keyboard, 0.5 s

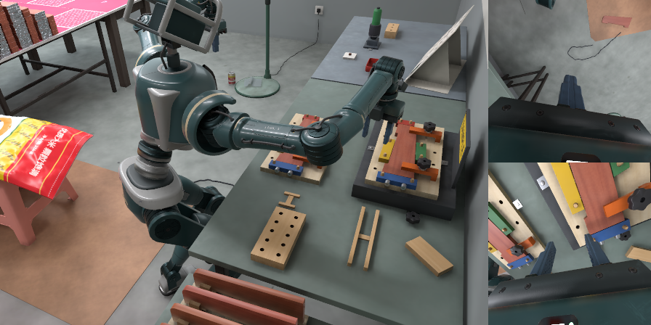R 364 649 978, 0 100 2, 80 1 -61, 53. L -139 613 1613, 0 100 0, -64 0 77, 0. Base. Camera 1605, -2 60 80, 100 3 0

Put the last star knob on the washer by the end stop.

R> d61 f32 s121 q28
